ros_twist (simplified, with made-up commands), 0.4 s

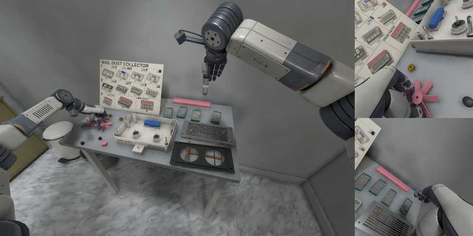R 625 21 301, 0 0 -100, 100 0 0, 96, tips 15 -12 123, 21 106 124, 4 106 125, -13 107 122, -28 104 102. L 584 552 23, 0 0 -100, -81 59 0, 15, tips 15 -25 124, 15 -66 125, 7 -44 65, -10 -41 58, -21 -39 53. Base. Head 13 40. Camera 133 20 540, 74 17 -65, 23 -97 0

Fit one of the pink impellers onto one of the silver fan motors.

right_twist: {linear: {x: 0.000, y: 0.000, z: 0.000}, angular: {x: 0.00, y: 0.00, z: 0.00}}
right_gripper: {position: 0.096}
right_thumb: {thumb_x: 0.000, thumb_y: 0.000, thumb_z: 0.000}
right_index: {index_x: 0.000, index_y: 0.000, index_z: 0.000}
right_middle: {middle_x: 0.000, middle_y: 0.000, middle_z: 0.000}
right_ring: {ring_x: 0.000, ring_y: 0.000, ring_z: 0.000}
right_little: {little_x: 0.000, little_y: 0.000, little_z: 0.000}
left_twist: {linear: {x: -0.004, y: -0.062, z: 0.175}, angular: {x: 0.00, y: 0.00, z: 0.00}}
left_gripper: {position: 0.000}
left_thumb: {thumb_x: 0.000, thumb_y: 0.000, thumb_z: 0.000}
left_index: {index_x: 0.000, index_y: 0.000, index_z: 0.000}
left_middle: {middle_x: 0.000, middle_y: -0.003, middle_z: -0.005}
left_ring: {ring_x: 0.000, ring_y: -0.002, ring_z: -0.003}
left_little: {little_x: -0.001, little_y: -0.003, little_z: -0.003}
cmd_vel: {linear: {x: 0.000, y: 0.000}, angular: {z: 0.000}}
head: {pan: 0.00, tilt: 0.00}
